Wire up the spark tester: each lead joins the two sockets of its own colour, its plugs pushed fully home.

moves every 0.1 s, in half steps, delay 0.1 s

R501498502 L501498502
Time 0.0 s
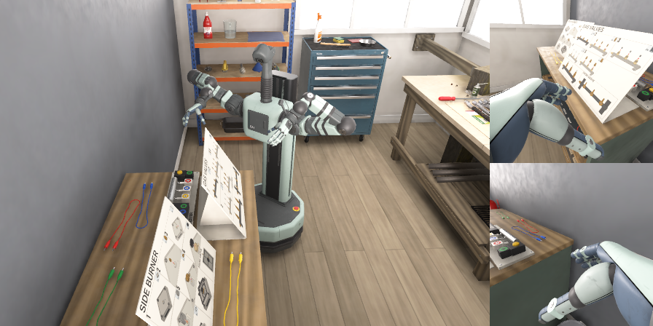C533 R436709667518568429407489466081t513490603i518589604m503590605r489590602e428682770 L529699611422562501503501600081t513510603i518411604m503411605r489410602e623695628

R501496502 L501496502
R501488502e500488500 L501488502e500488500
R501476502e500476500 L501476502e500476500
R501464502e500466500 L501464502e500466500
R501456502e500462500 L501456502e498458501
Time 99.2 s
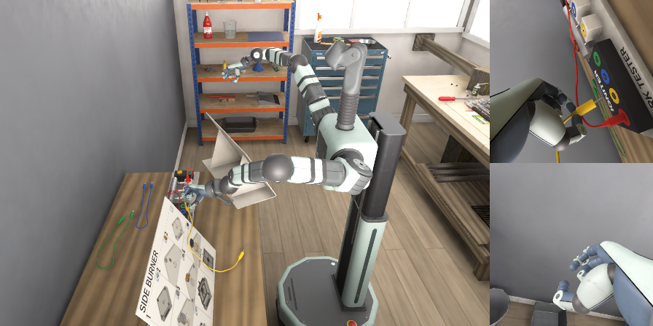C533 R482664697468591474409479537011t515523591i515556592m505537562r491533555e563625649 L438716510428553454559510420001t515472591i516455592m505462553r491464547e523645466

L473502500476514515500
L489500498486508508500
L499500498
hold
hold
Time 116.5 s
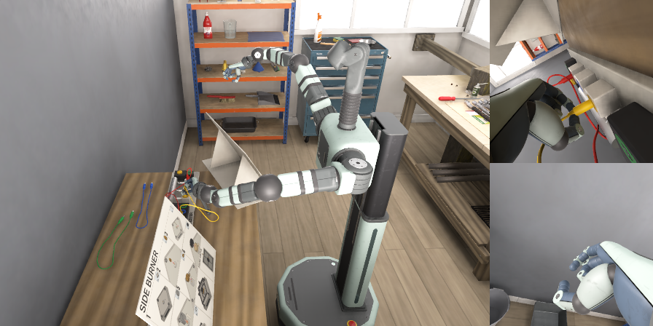C533 R482664697468591474409479537011t515523591i515556592m505537562r491533555e563626649 L433727546413543522478505403000t512470590i516456591m506462552r491464547e516671475

L505498496
hold
hold
L506500495i503513491
L509498496502498499500t502490495i502510493m500500501r500500501
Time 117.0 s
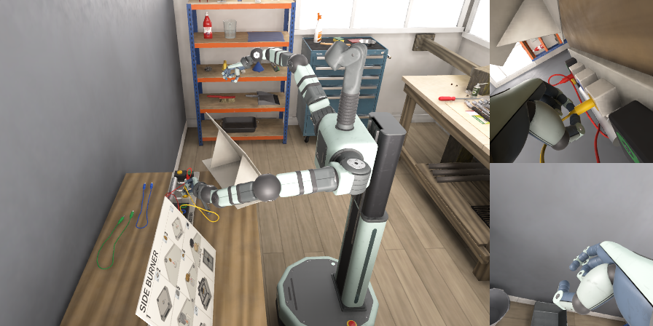C533 R482664696468591474409479537011t515523591i515556592m505537562r491533555e563625649 L433726546412542522478505403000t514470590i516456592m506462552r491464547e516669474

L522494493510490493500t501498498i500500497m500500503r500501504
L536488488519480489500t501505500i499491499m500501508r500502506
L554474482527472483500t502506500i499489499m500500507r500500506e513488450
L558454474533464481500t501506500i499491500m500500505r500501505
L541436465536462478500m500500503
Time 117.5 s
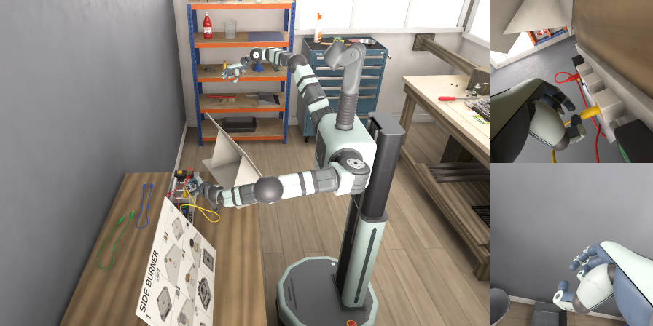C533 R481664697468591474409479537011t515523591i515556592m505537562r491533555e564625649 L439724544413547515493518402005t514473590i515449591m506463559r491465552e518667467

L514424455535462477500i500499500
L480420450535462477500
L455424446535462477500e513482478
L441434444535462477500
L436442438535462477500
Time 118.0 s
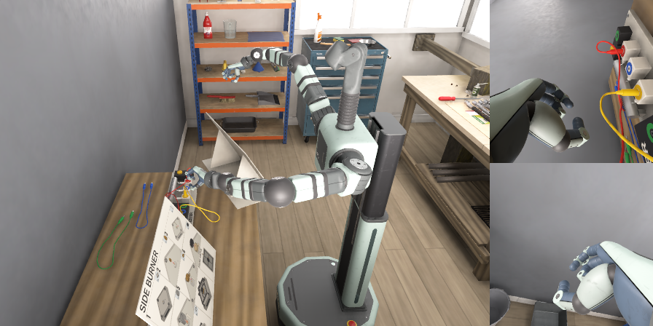C533 R482664697468591474409479537011t515523591i515556592m505537562r491533555e563625649 L440706532422562503533546418010t515477590i515444592m506463562r491466555e524659455

L436450430536462478500
L445462422535464479500
L466476411529468481500
L492490409522476486500e519506466
L520502426512488493500e525510457
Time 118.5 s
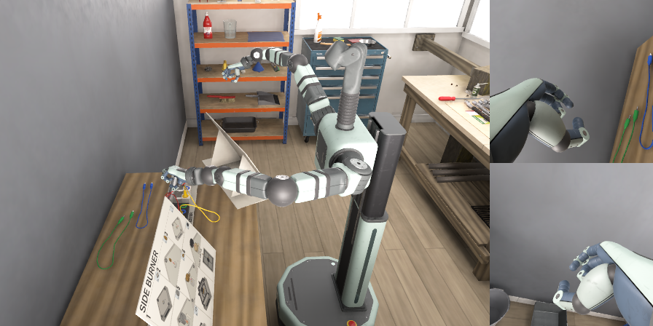C533 R481664697468591474409479537011t515523591i515556592m505537562r491533555e563625649 L425695512436576500567556451010t515477590i515444592m506463562r491466555e526656452

L536510454e525510459
L527506480
hold
L503502500
hold
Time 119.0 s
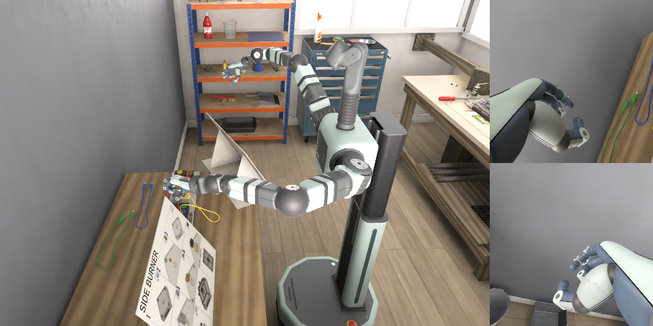C533 R482664696468591474409479537011t515523591i515556592m505537562r491533555e563625649 L430696501438578501571557458010t515477590i515444592m506463562r491466555e531658444

B500500499
B502501493
B504504481
B507506468
B510508455
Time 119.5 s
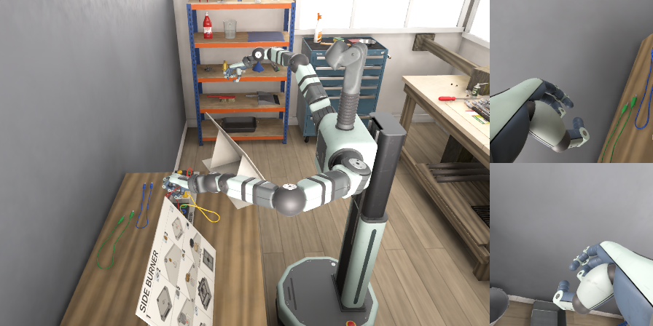C533 R485663699467591475410479539011t515523591i515556592m505537562r491533555e565625650 L428696505438578502570557456010t515477590i515444592m506463562r491466555e528658445

B513510445
B516512435
B517513430
B517513426
B517513425
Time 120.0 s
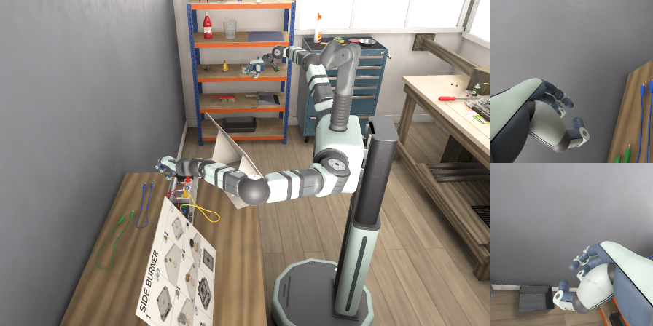C533 R513664716463591482421479557011t515523591i515556592m505537562r491533555e582625651 L416696538440578516559557442010t515477590i515444592m506463562r491466555e501658459

B517512428
B517512431
B515511438
B512510447
B509508458
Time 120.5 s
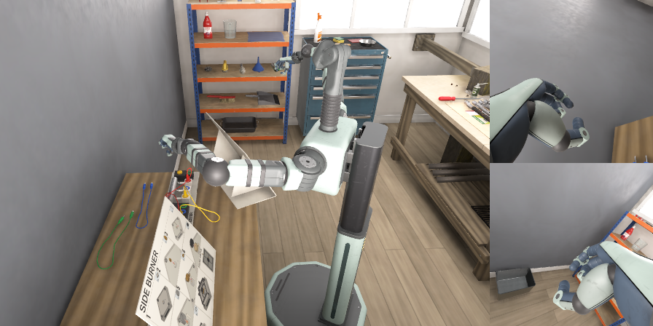C533 R554664728459591493439479576011t515523591i515556592m505537562r491533555e602625647 L413696583446578531541557429010t515477590i515444592m506463562r491466555e473658483

B507506469
B504503483
hold
hold
hold
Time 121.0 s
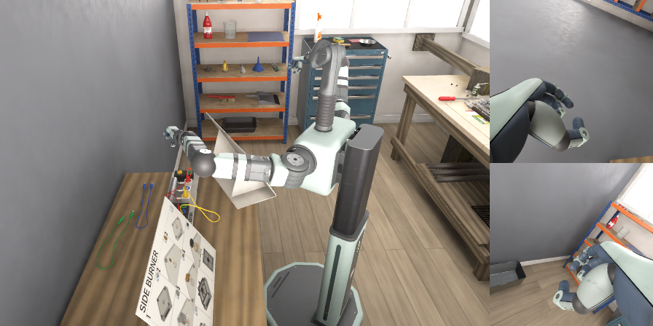C533 R569664730459591497447479582011t515523591i515556592m505537562r491533555e609625644 L414696599449578536534557425010t515477590i515444592m506463562r491466555e465658494

hold
hold
hold
hold
hold
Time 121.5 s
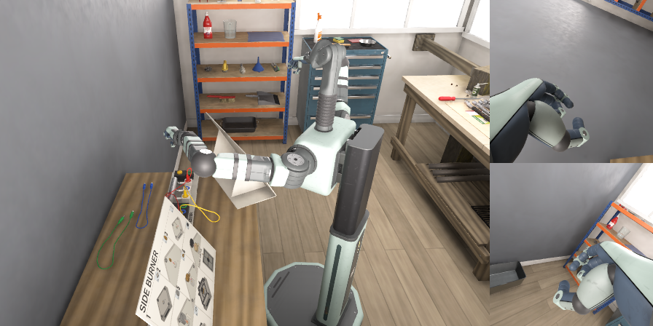C533 R569664730459591497446479582011t515523591i515556592m505537562r491533555e609625644 L414696599449578536534557425010t515477590i515444592m506463562r491466555e465658494

E506500
E526501
E550503
E563504
E555504
hold
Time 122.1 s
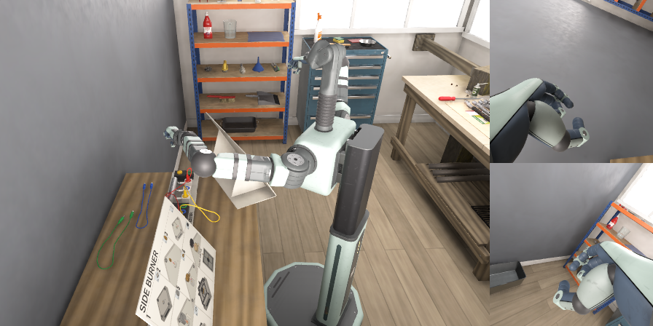C533 R569664729459591497446479582011t515523591i515556592m505537562r491533555e609625644 L415696599449578536534557425010t515477590i515444592m506463562r491466555e465658494

hold
hold
hold
hold
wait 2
L483510483504490491500
